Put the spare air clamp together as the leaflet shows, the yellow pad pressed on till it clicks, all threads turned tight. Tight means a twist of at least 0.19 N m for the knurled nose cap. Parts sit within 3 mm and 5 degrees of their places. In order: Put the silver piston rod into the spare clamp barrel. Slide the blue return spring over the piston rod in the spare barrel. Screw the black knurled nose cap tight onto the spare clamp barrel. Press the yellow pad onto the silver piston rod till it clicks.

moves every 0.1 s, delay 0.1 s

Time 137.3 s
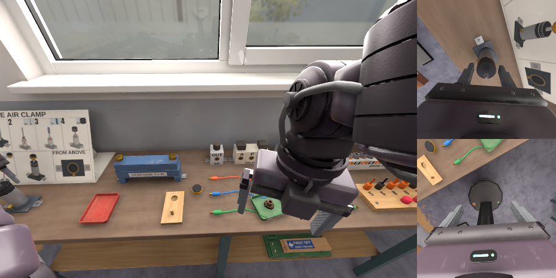C537 R528568281500600500595500469110e584487223 L328611329500600500547500588056e396527296

L501499499500459500500
L501499499500451500500
L501499498500449500500
L501499498500449500500
L501498499500449500500
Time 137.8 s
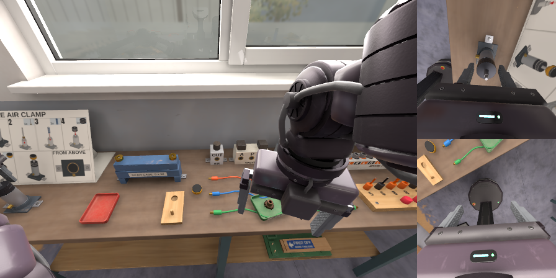C537 R528568281500600500595500469110e584487223 L328612329500600500478500598056e397522293

L501498499500449500500
L501499499500449500500
L501499498500449500500
L500499498500449500500
L501499499500450500500
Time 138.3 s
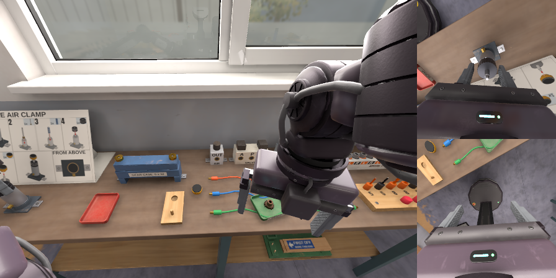C537 R528568281500600500595500469110e584487223 L328612329500600500407500536056e397517288

L501499499500449500500
L501499499500449500500
L500499499500449500500
L500499498499449500500
L501499498499449500500
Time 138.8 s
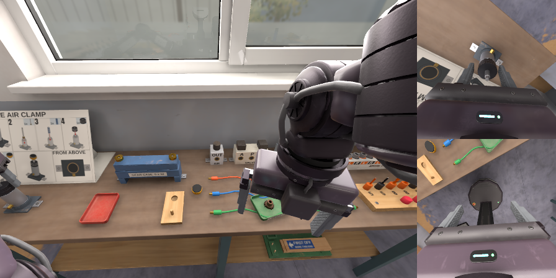C537 R528568281500600500595500469110e584487223 L328612329500600501417501444056e395514283

L501498499500449500500
L500498499500450500500
L500499498500450500500
L501499498500449500500
L501498499500449500500
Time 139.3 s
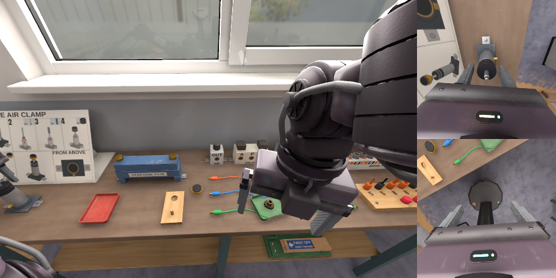C537 R528568281500600500595500469110e584487223 L328612329501600500499500400056e391515279

L501499499499449500500
L500499499499449500500
L500499498500452500460e495508500
L501499498500467500460
L501499498500483500460
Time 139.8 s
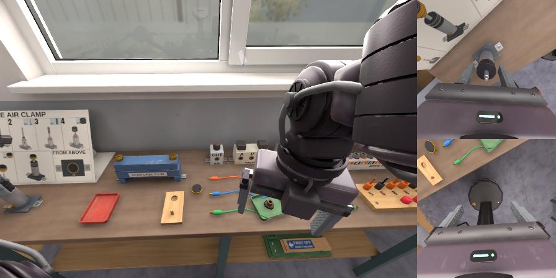C537 R528568281500600500595500469110e584487223 L328611329500600500581500442056e388519277

L501498498500494500460
L502498498500499500490
L502498498500500500490
L502498498500500500490
hold
hold
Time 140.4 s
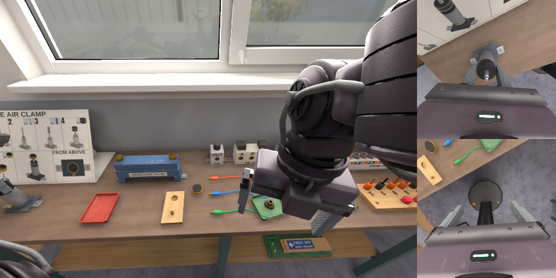C537 R528568281500600500595500469110e584487223 L328611329500600500590500456042e387519276

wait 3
L502499498500523500500
L502499498500545500500
L501499498500552500500
L501499498500553500500
L501499498500553500500
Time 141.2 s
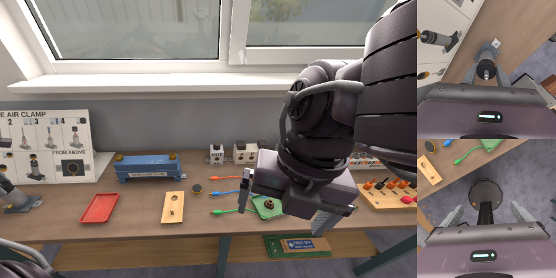C537 R528568281500600500595500469110e584487223 L328612329500600500547500412042e389517278

L501499498500552500500
L501499499500552500500
L501499499501552500500
L501499499501552500500
L501499499501552500500
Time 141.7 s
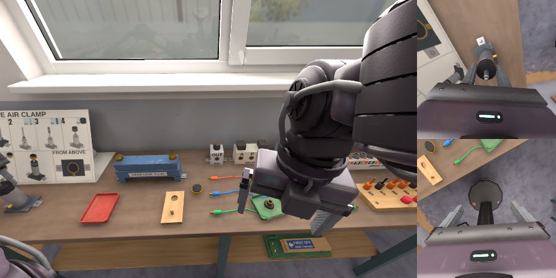C537 R528568282500600500595500469110e584487224 L328612329501600500452500412042e393515281

L501499500501552500500
L501499500501552500500
L501499500501552500500
L502499500501552500500
L502499500501552500500
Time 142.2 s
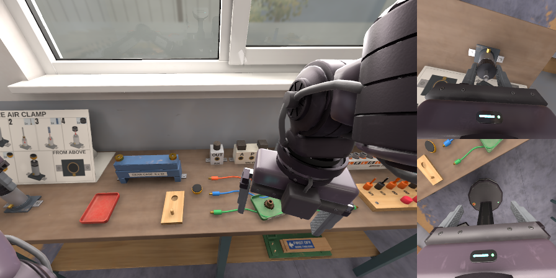C537 R528568282500600500595500469110e584487224 L328612329500600499400500492042e396515286

L502499500501552500500
L502499500501552500500
L503499500501552499500e499513510
L503499500501552499500
L503499500501552499500
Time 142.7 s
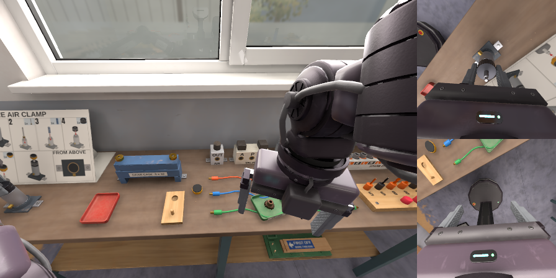C537 R528568281500600500595500469110e585487223 L328612328500600499438500578042e397519291

L503499500501552499500
L504499499501552500500
L504499499501552500500
L504499499501549499514
L504499499501530499500
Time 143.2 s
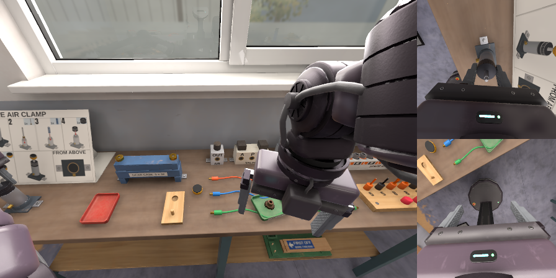C537 R528568281500600500595500469110e585487223 L328612329499600500531500595042e398525295

L504499498501510499500
hold
hold
hold
L500499499
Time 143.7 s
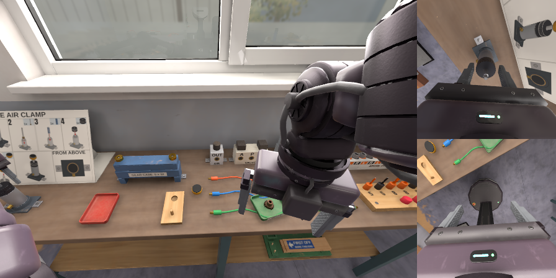C537 R528568281500600500595500469110e584487223 L328612329500600500547500588056e397527296

L499500499500500500500
hold
hold
hold
hold
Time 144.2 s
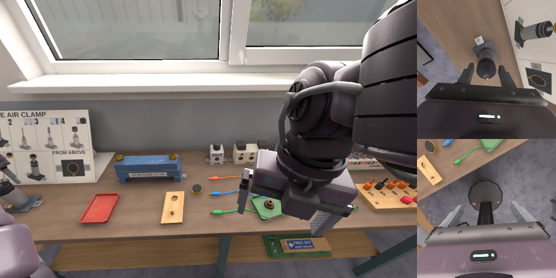C537 R528568281500600500595500469110e584487223 L328612329500600500547500588056e396528296

hold
L501499499500478500500
L501499499500456500500
L501498499500449500500
L501498498500449500500
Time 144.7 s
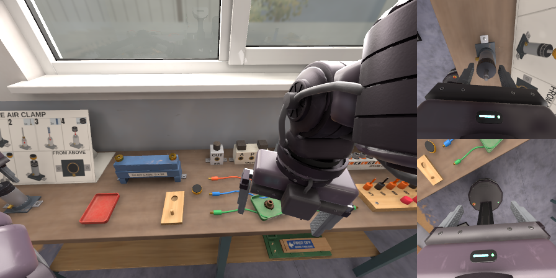C537 R528568281500600500595500469110e584487223 L328612329500600500507500600056e397525295

L501499498500449500500
L501499499500449500500
L501499499500449500500
L501499499500450500500
L501499499500449500500
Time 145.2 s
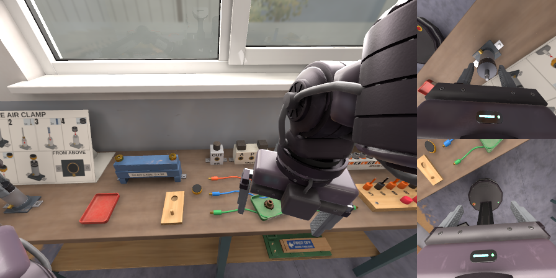C537 R528568281500600500595500469110e584487223 L328612329500600500421500562056e397519290

L500498499500449500500
L500499499500450500500
L501499498500449500500
L501499498500449500500
L501498499500449500500
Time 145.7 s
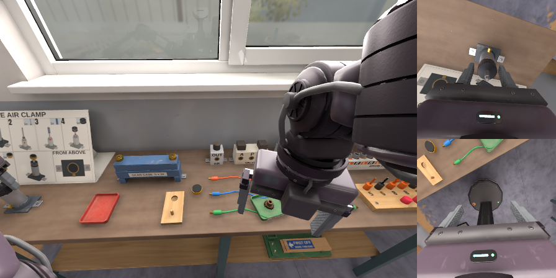C537 R528568281500600500595500469110e584487223 L328612329501600501405501470056e395515285

L500499499499449500500
L500499499499449500500
L501499499500450500500
L501499498500450500500
L501499498500449500500
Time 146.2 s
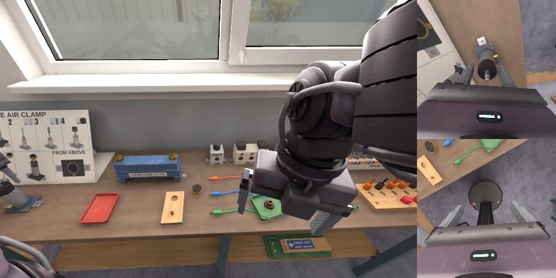C537 R528568281500600500595500469110e584487223 L328612329501600500471501404056e392515281

L500498499500449500500
L500498499499449500500
L501499498499449500500e496507500
L501499498500449500500
L501499498500452500460
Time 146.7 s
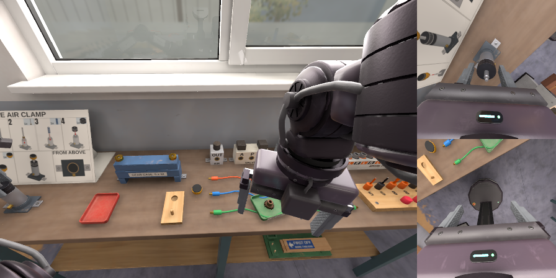C537 R528568281500600500595500469110e584487223 L328612329500600500563500422056e389517278

L501499499500467500460
L501499499500484500460
L501499498500494500500
hold
hold
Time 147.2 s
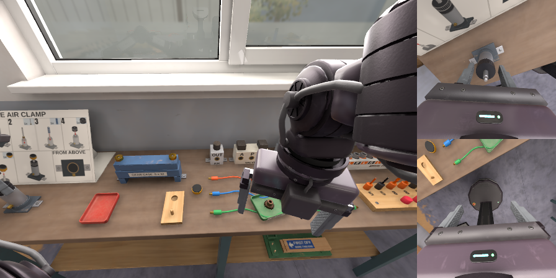C537 R528568281500600500595500469110e584487223 L328612329500600500590500456056e387519276

hold
L500499499500500500460
L502499498500500500460
L502499498500500500490
L502499498500500499490
L502499498500500500490
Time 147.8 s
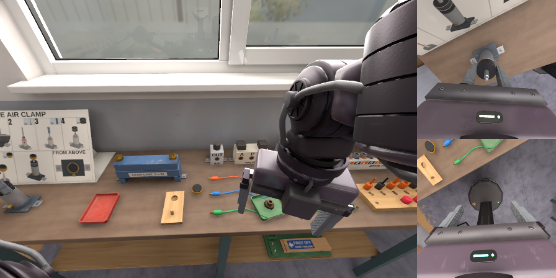C537 R528568281500600500595500469110e584487223 L328612329500600501590500456042e387520276

hold
hold
L502499498500523500500
L502499498500546500500
L502499498500554500500
L502499498500554500500
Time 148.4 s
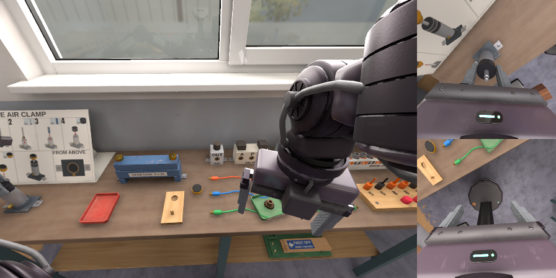C537 R528568281500600500595500469110e584487223 L328612329500600501563500422042e388518277

L502499499500555500500
L502499499500555500500
L501499499500554500500
L501499499501554500500
L501499499501555501500
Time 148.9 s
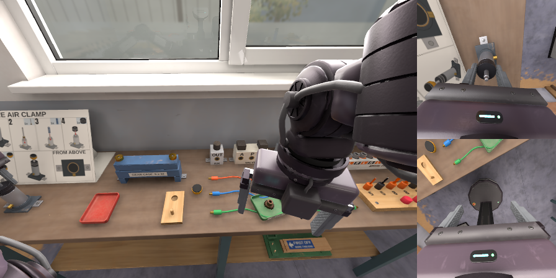C537 R528568282500600500595500469110e584487224 L328612329501600500467500406042e392515281

L502499499501554500500
L502499499501554500500
L502499499501554500500
L502499500501553500500
L502499500501553500500e503509512
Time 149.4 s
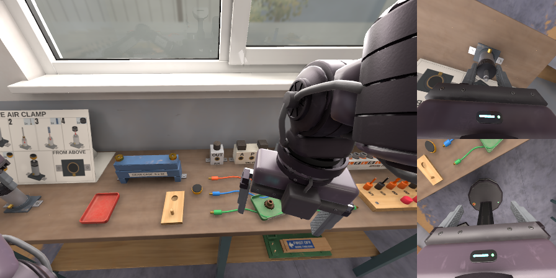C537 R528568282500600500595500469110e584487223 L328612329500600500402500479042e396515285

L502499500501554500500
L502499500501554500500
L502499500501554500500
L503499500501554500500
L503499499501554500500
